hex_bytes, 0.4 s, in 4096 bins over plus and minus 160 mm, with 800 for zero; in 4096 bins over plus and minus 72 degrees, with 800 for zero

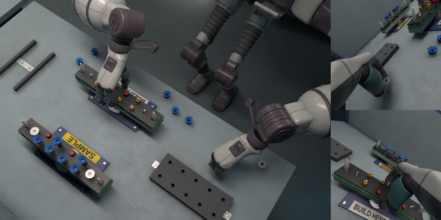R -145 971 550, 2 100 -1, -59 1 -81, 55, tips 22 19 154, 30 94 155, 6 94 155. L 203 1037 330, 1 100 -1, 86 0 51, 8, tips 22 -38 153, 24 -79 155, 9 -53 89. Base. Camera 1058, 2 89 45, 100 -2 0

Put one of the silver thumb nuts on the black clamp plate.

8097F97FF7FE8007F167D8007A28008018948027FF886802800800800800800800FFF8008008008008008008018037D3800800800
